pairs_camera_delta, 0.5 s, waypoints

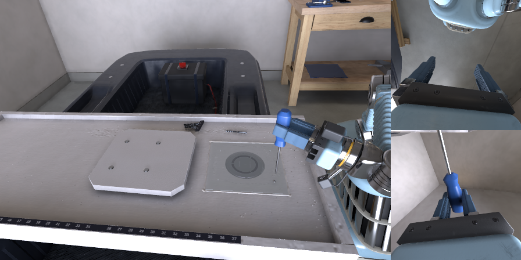R 196 -9 564, -83 -41 38, -55 53 -64, 29. L 819 -76 585, 7 81 59, 99 2 -14, 94. Camera 1298, -7 -81 -59

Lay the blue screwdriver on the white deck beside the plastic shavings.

R: position x=-1 y=-3 z=-3 rotation rx=-0.7 ry=-5.2 rz=-3.2 grip=-29 | L: position x=+0 y=+0 z=+0 rotation rx=+0.0 ry=+0.0 rz=+0.1
